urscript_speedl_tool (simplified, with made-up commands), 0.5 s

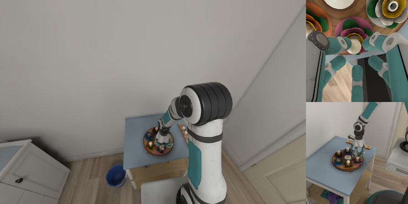R 75 765 416, 0 100 0, 52 0 -85, 37, tips 0 -27 147, 25 -8 147, 15 21 147, -15 22 146, -25 -8 146. Base. Camera 873, 0 63 78, 100 0 0

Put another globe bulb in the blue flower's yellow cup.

speedl(in_tool([0.161, 0.002, -0.013, 0.00, -0.01, -1.54]), a=5)
rq_move(195)
set_thumb([0.000, 0.000, 0.000])
set_index([0.000, 0.000, 0.000])
set_middle([0.000, 0.000, 0.000])
set_ring([0.000, 0.000, 0.000])
set_little([0.000, 0.000, 0.000])
set_base([0.000, 0.000, 0.000])
